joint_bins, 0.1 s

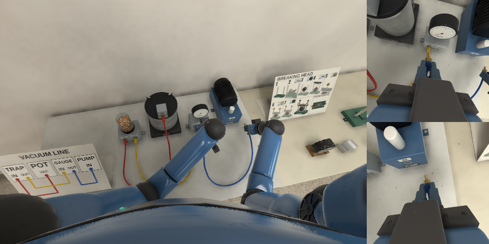R joints 27 4 92 18 -73 -39, 522 -370 92, 48 8 -88, 17 -99 0, 14. L joints -49 15 95 -25 -94 54, 475 -100 194, 49 8 -87, 18 -98 1, 14. Torso joints 838. Base. Camera 94 -1 898, 51 -2 -86, -3 -100 0

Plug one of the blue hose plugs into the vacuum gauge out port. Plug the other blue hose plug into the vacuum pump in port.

129 127 129 128 128 127 0 127 126 126 128 131 130 0 128 128 128 128
